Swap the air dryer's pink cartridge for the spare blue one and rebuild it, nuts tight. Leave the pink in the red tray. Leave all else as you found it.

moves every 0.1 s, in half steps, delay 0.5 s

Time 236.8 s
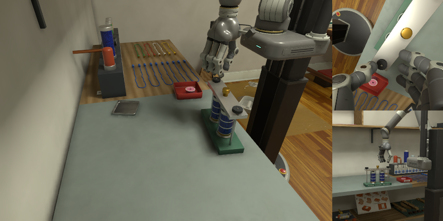C534 R552575435500600500427500432041t500467676i530531678m500532678r470531678e605443489

R500518500
hold
hold
hold
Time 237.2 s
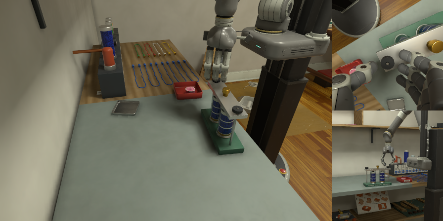C534 R552584441500600500469500405041t500467676i530531678m500532678r470531678e602444489

R501500502500502500500t500508500i500492500m500492500r500492500
R501502504500506500500t500502500i500499500m500499500r500499500
R501500504500518500500t500507498i500496499m500496499r500496499
R501500502501536502500t500506500i500495500m500494500r500495500
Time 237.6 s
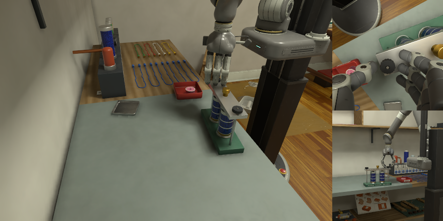C534 R552587441500600500471500404041t500467676i530531678m500532678r470531678e599445487

R502500499500564500500t500505500i500495500m500495500r500495500
R504500499500588500500t500504500i500496500m500501500r500496500
R501500502500600500500t500501500i500499500m500498499r500499500
R500500500500602500500t500507498i500497499m500493498r500497499
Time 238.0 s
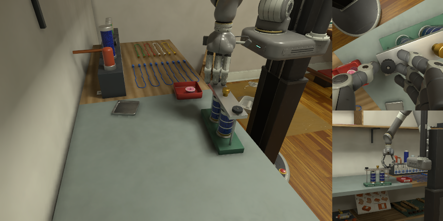C534 R552588441500600500468500405034t500470676i530528678m500528678r470528678e599445487

R501500498500602500500t500512495i500495498m500490497r500495498
R501500498500600500500t500514495i500494498m500490498r500494498
R499500498500602500500m500490497e516502483
R498500499500606500500t500513495i500497499m500488497r500497499
